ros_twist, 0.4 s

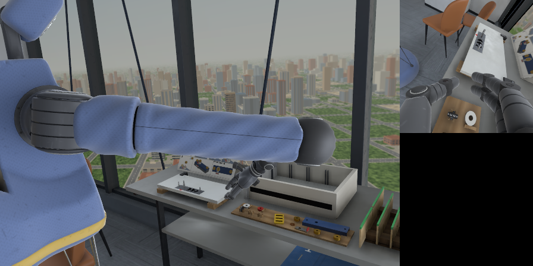R 789 -45 92, -10 73 -68, 89 37 26, 25, tips 0 -27 175, 15 20 177, -15 20 177. Base. Camera -163 -959 684, 64 73 -23, 74 -67 -8

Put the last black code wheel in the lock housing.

twist: {linear: {x: 0.014, y: -0.099, z: -0.019}, angular: {x: 0.00, y: 0.00, z: 0.00}}
gripper: {position: 0.029}
thumb: {thumb_x: 0.000, thumb_y: 0.002, thumb_z: 0.003}
index: {index_x: 0.000, index_y: 0.005, index_z: 0.001}
middle: {middle_x: 0.000, middle_y: 0.005, middle_z: 0.001}
cmd_vel: {linear: {x: 0.000, y: 0.000}, angular: {z: 0.000}}
